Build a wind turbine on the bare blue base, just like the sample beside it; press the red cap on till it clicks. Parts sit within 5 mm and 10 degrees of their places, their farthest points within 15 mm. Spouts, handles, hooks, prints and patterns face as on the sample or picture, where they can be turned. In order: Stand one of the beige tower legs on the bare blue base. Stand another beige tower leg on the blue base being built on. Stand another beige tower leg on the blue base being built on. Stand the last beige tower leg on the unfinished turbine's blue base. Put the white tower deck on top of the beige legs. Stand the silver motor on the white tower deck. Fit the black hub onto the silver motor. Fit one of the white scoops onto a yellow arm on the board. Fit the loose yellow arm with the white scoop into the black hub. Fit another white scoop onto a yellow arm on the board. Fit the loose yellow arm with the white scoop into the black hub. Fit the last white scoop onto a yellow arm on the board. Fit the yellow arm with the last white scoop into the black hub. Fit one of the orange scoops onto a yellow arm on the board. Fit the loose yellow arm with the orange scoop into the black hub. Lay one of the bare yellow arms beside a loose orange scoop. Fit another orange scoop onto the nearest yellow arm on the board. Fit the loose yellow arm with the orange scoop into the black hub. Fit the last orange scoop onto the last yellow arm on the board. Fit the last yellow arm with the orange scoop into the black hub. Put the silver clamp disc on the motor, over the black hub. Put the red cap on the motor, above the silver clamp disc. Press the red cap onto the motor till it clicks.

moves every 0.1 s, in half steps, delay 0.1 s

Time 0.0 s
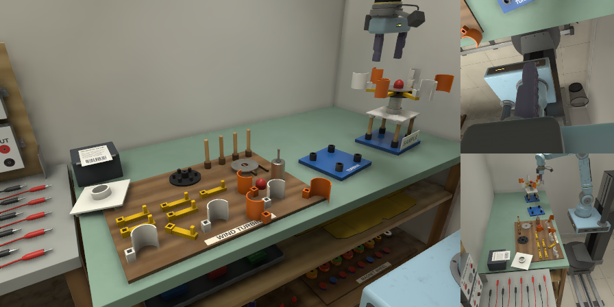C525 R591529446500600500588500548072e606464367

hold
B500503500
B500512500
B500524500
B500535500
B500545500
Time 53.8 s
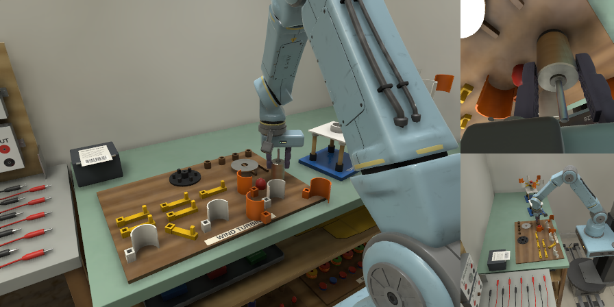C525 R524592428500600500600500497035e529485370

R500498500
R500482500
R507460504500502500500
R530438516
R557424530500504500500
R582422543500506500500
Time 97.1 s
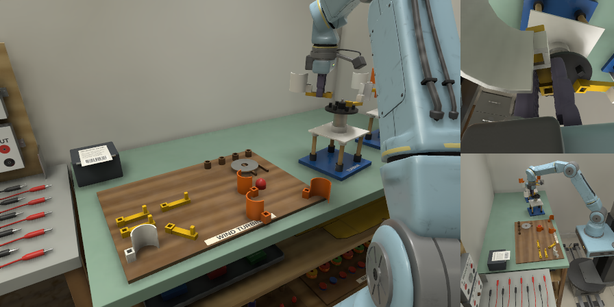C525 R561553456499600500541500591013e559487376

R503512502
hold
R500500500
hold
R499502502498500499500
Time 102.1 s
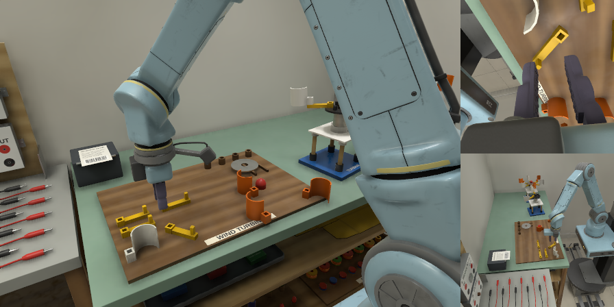C525 R463581368500600500459500591026e520473346

R437522442499484502500
R459516463502490501500
R478508482
R493502493500498500500
hold
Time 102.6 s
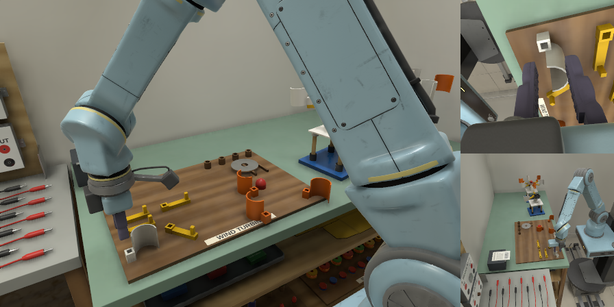C525 R450586356500600500450500586026e508478345

hold
R502508501
R502520501
R502534501
R502542501
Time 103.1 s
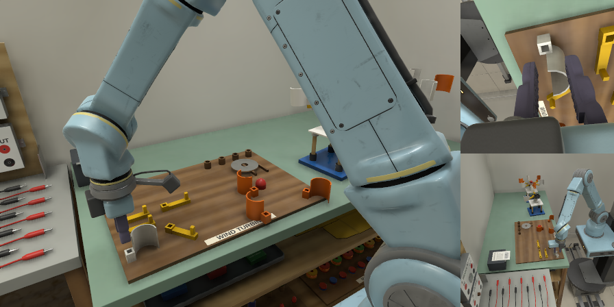C525 R451589356500600500449500586026e507479345

R500546500
R500546500
R500538500
R500524500
R499510502
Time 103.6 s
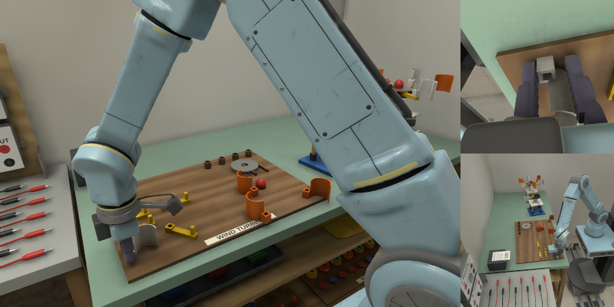C525 R451600356500600500449500586026e500484349

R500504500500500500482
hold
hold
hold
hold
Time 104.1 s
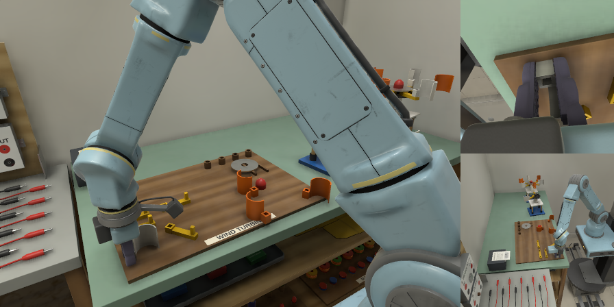C525 R451601356500600500449500586016e499485349

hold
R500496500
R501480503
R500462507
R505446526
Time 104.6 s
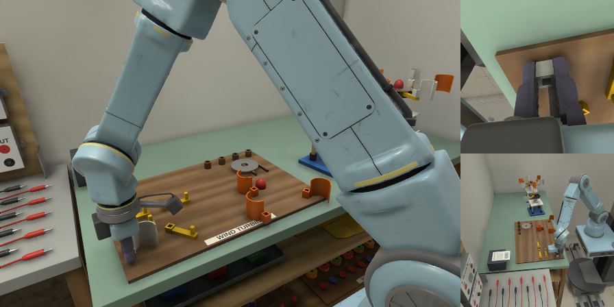C525 R451598357500600500449500586015e501484349

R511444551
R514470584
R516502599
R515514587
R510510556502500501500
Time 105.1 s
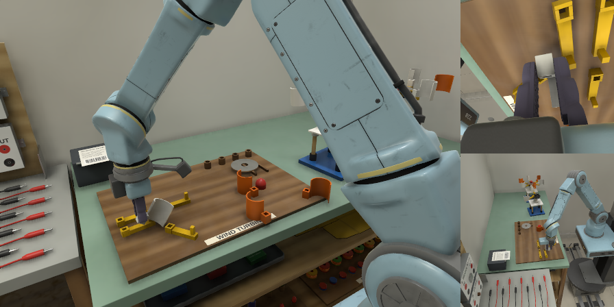C525 R454591376500600499450500586016e509482355

R503506525
hold
hold
hold
R501484498
R500466493502500497500
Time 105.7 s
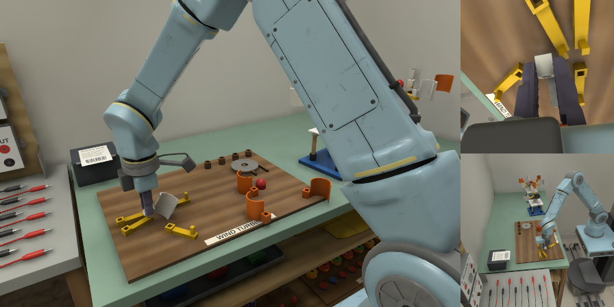C525 R455592381499600500450500586015e509484358

R496466472510500483500
R491482450517498468500
R487498426526498455500e430512450
R487512414531498446500e414534461
R485532421531498449500e404550462
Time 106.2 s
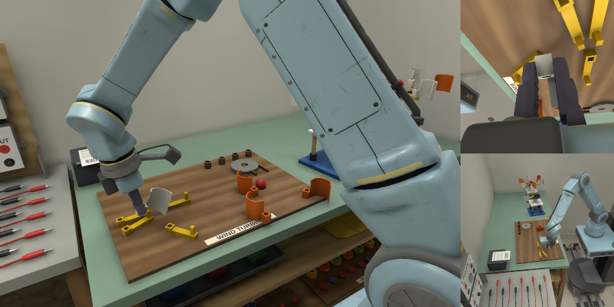C525 R454586371520597512449500586015e502482348

R489548434525498459500e403558459
R494550461515500476500e428546468
R497544482506500490500
R500524496
R500508500
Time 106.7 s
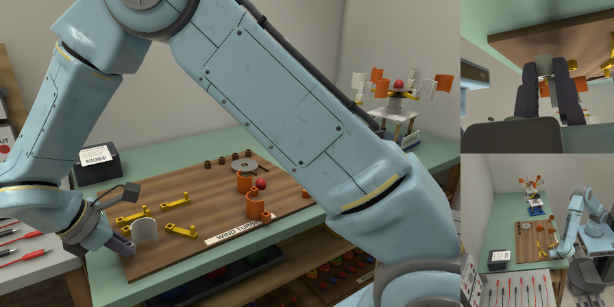C525 R451596357548583530448500585015e482494339

R500500500500500500500
hold
hold
R500504500
R500506500
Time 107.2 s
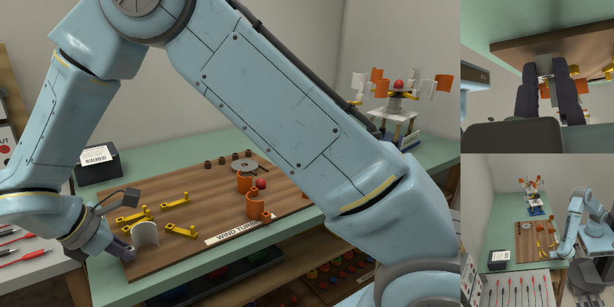C525 R451598357548582530448500585015e481495340

R500508500499500497500
R500508500
R500510500500500500500
R500510500
R500500500
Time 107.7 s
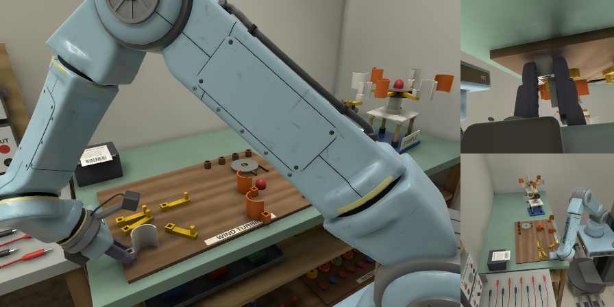C525 R451599357549582530448500585015e480496340

hold
hold
hold
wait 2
R500500500500500500510
hold
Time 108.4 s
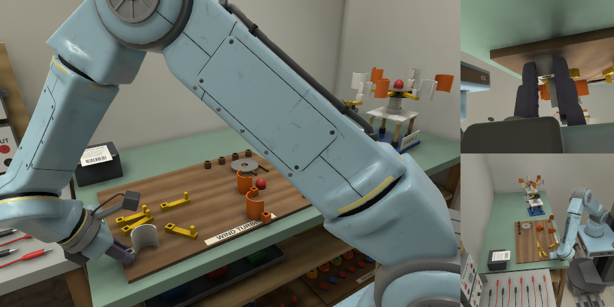C525 R451599357549582530448500585016e480496340

hold
hold
R497494498
R491482492
R482464484
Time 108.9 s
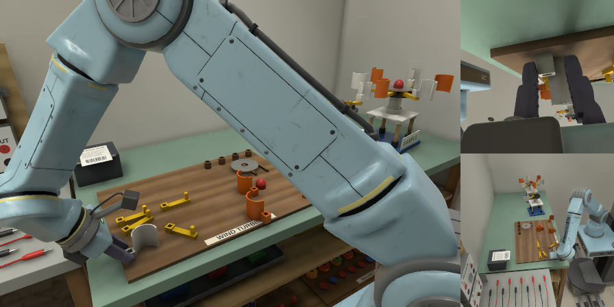C525 R450597356549582530448500585025e480496339

R469444478
R466438479497500505500
R478454486492500514500
R498476499485500524500
R516494508477502537500
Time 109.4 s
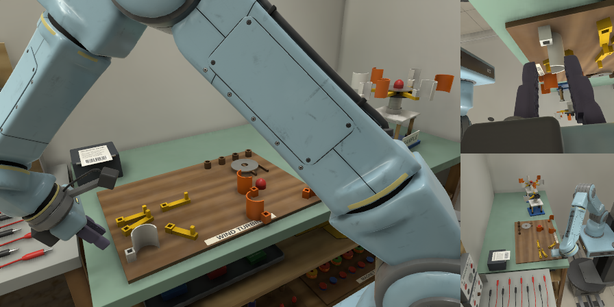C525 R444586352543587526448500585025e484491336

R527504514472502546500
R532506517471502550500
R527506514474502545500
R518502509481500531500
R509502505488500519500
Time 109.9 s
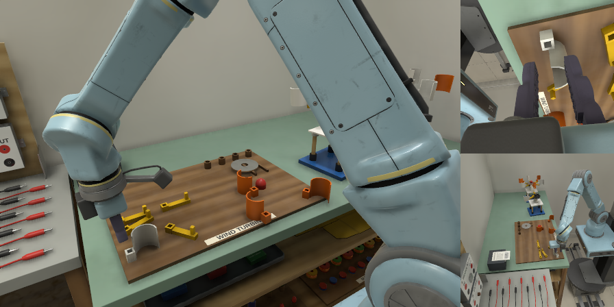C525 R451586355505600503449500586025e505480346

R503500502
hold
hold
R499510502
R499520502
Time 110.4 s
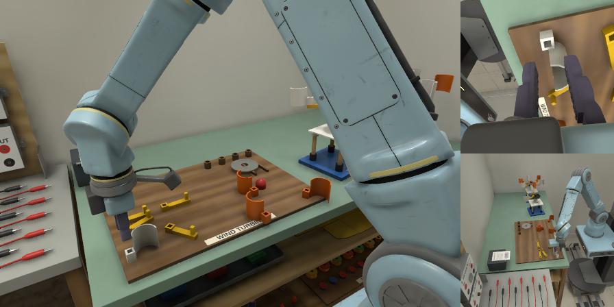C525 R452587356500600500449500586025e510478348

R499532502
R499542502
R497548501
R499544502
R499534502
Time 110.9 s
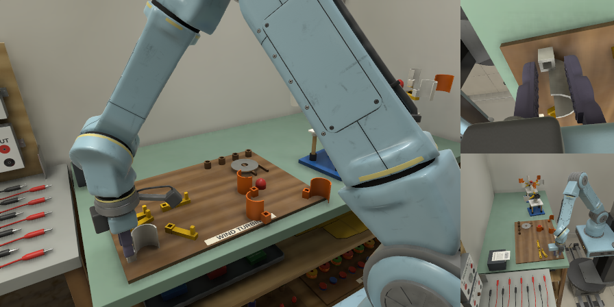C525 R451598356500600500449500586025e503484352

R499524502
hold
R500502500500500500483
R500500500
hold
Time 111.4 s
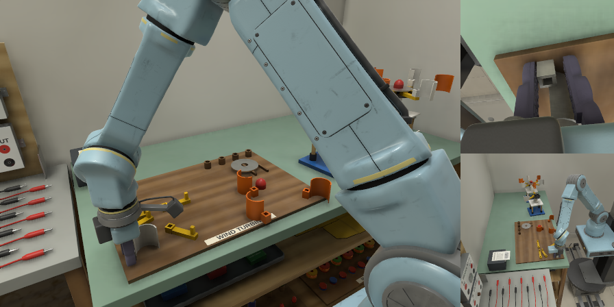C525 R451601356500600500449500586016e501486353

hold
hold
hold
R500496500
R500480500
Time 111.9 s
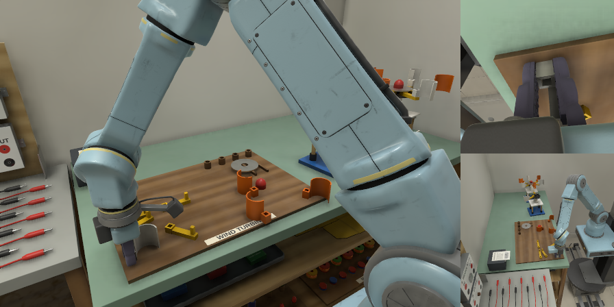C525 R451601356500600500449500586015e501486353

R501462506
R505446526
R508444552
R514470584500502500500
R518502600
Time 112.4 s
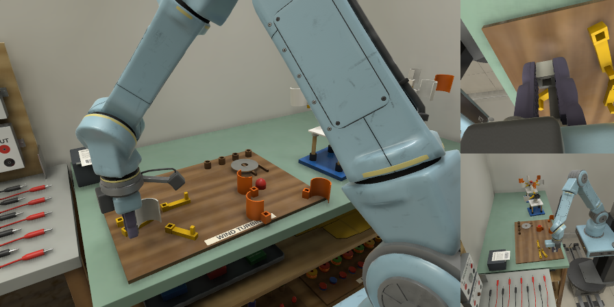C525 R453589367500600500449500586015e510482355

R515516587
R509512555
R503504525
hold
hold
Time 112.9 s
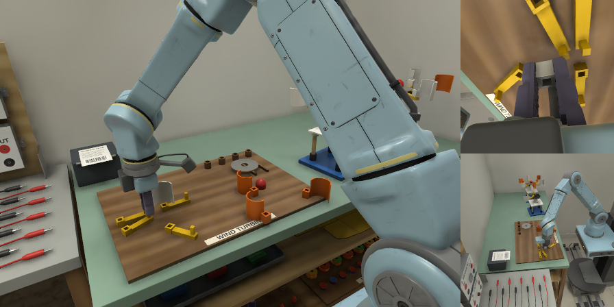C525 R455592381500600500450500586015e512485362

hold
R506494506
R515488518
R528480538
R543474557
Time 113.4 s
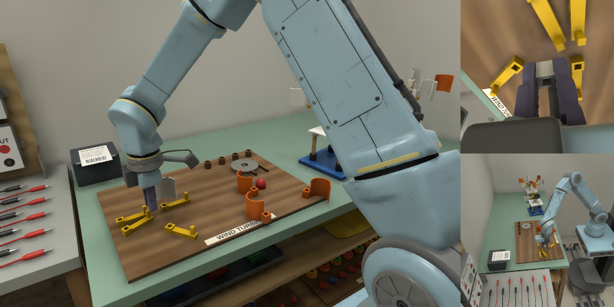C525 R458589385500600500449500586015e515484363

R552472567
R552478567502502501500
R543502557
R531526540
R517536522
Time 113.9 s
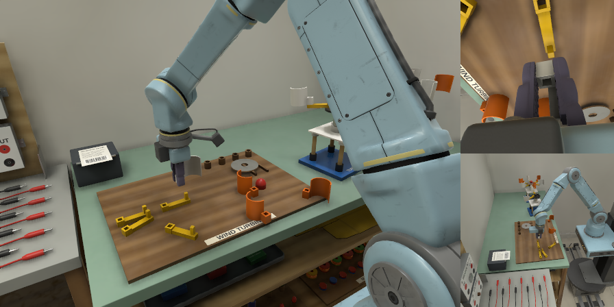C525 R470588401499600500450499587015e524484368

R506530509500500500500
R500516500
hold
R500500500
hold
hold
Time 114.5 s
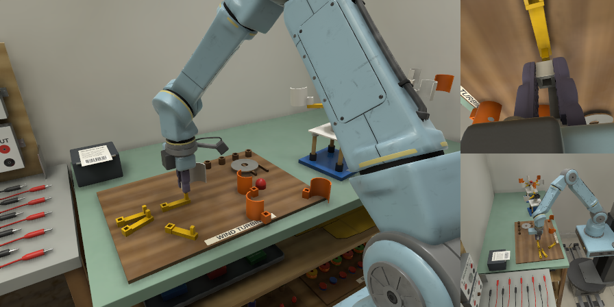C525 R471592402499600500450499587015e523486370

R500504500
R500508500
R500510500
R498510499
R498508499
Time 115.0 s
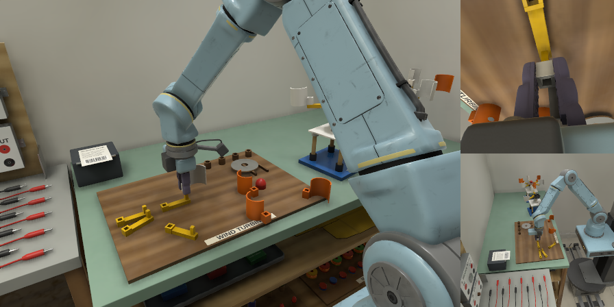C525 R471594402499600500450499587015e522487371

R500504500
R500504500
R500506500
R500508500
R500510500
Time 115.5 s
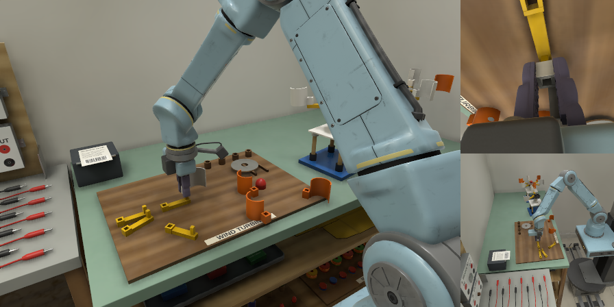C525 R471595402499600500450499587015e522488371

R500512500
R500514500
R500516500
R500516500
R500516500
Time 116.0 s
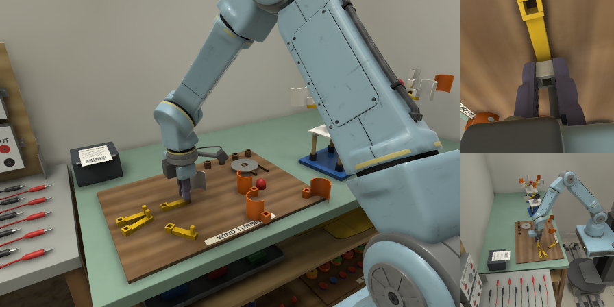C525 R471598402499600501450499587015e521489372

R500516500
R500516500
R500518500
R500520500
R500502500
hold
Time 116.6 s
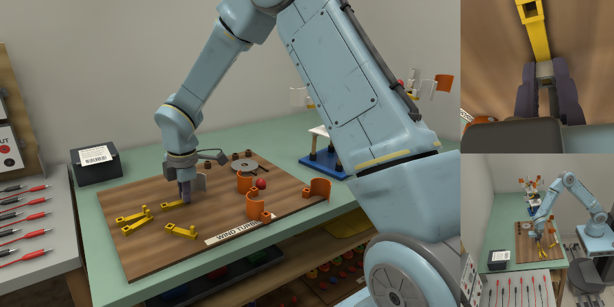C525 R471599402499600501450499587015e520490373

R500502500
hold
hold
hold
R500502500500500500510
hold
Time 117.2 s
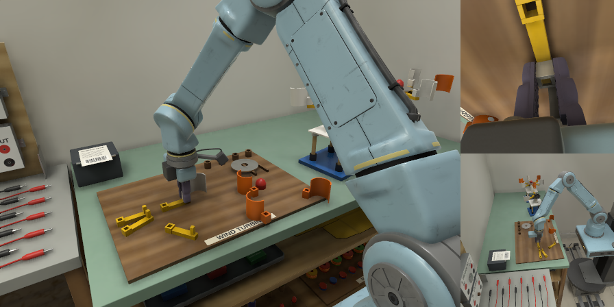C525 R471599402499600500450499587017e520490373

hold
hold
R499500497
R494502494500498500500
R487506490
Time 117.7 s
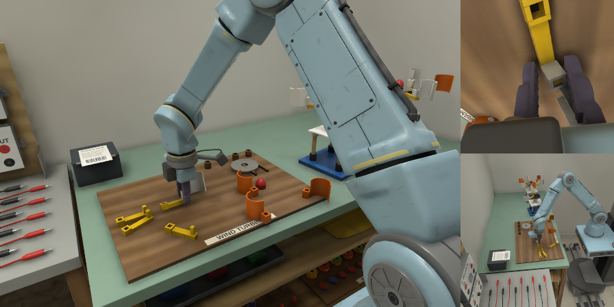C525 R470599401499600500450499586025e520490373

R478512486500498500497
R475512487
R479508489
R487504494
hold
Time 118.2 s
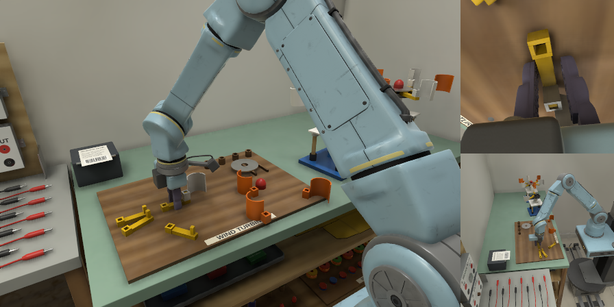C525 R465601399499600500449499586022e516491373

R499500502500500500485
R500500500
hold
hold
hold
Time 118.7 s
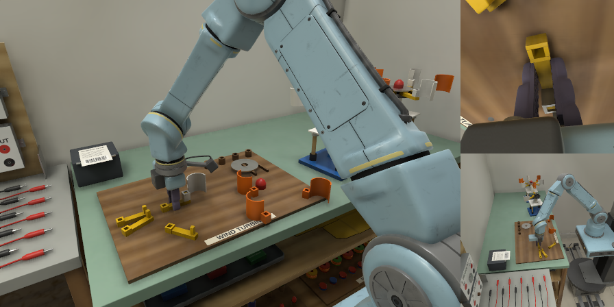C525 R465602399499600500449499586013e515492373

hold
R502494501
R502478501
R513460506500508500500
R538446514500520500500
R567442525498534499500
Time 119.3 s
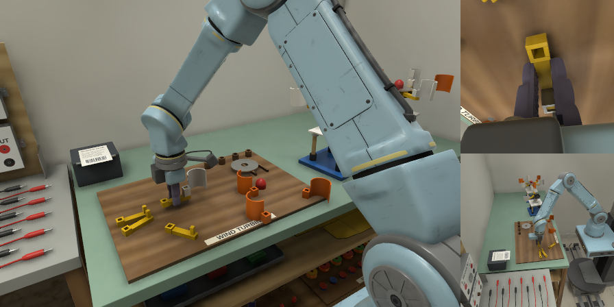C525 R467595399499600501453499588013e520487369

R591450532498546499500
R605456536500552500500
R608458538500554500500
R610458539498556499500
R607458540498554499500
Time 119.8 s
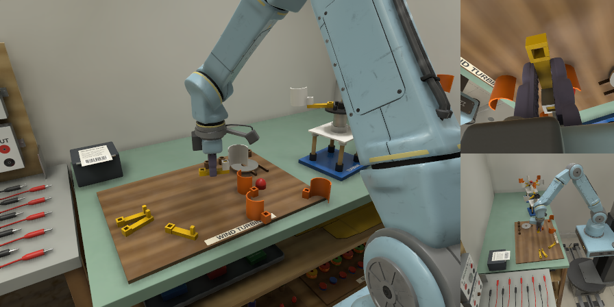C525 R493582409499600500497500600013e536477362

R605458539500554500500
R607458540500554500500
R608458538498554499500
R608458538498554499500
R606458537500554500500
